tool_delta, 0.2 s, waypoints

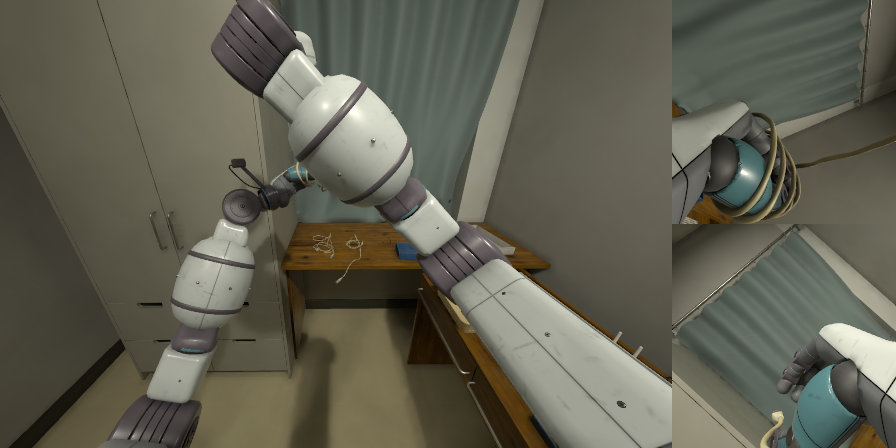R -138 -128 583, -59 3 81, 79 -20 58, 44, tips 21 26 153, 30 90 155, 6 90 155. L -5 89 595, 96 -26 -6, -6 3 -100, 0, tips 14 -48 154, 30 -58 153, 6 -61 154. Base. Head 0 23. Camera 770, 0 39 92, 100 0 0

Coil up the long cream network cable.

R500500500500499500501t500499500i500500500m500500500 L499500500500500500500t511466487i499517492m501508495 B500500500
